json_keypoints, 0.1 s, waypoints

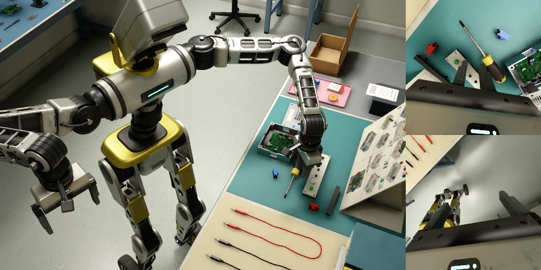R 310 -394 1199, 0 0 -100, 0 -100 0, 110. L 455 309 922, 0 0 -100, -89 46 0, 26. Base. Camera 936 -515 2005, -54 45 -71, 65 76 -2
{"right": {"points": [309.7, -394.1, 1318.9, 309.7, -329.1, 1198.9, 309.8, -459.1, 1198.9]}, "left": {"points": [455.2, 308.5, 1041.8, 434.9, 319.6, 921.8, 476.1, 298.5, 921.8]}, "base": [0.0, 0.0, 0.000]}

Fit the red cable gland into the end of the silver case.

{"right": {"points": [309.8, -394.1, 1318.9, 309.8, -329.1, 1199.0, 309.9, -459.1, 1198.9]}, "left": {"points": [536.6, 270.0, 1034.8, 523.5, 289.2, 914.9, 550.9, 251.9, 914.8]}}
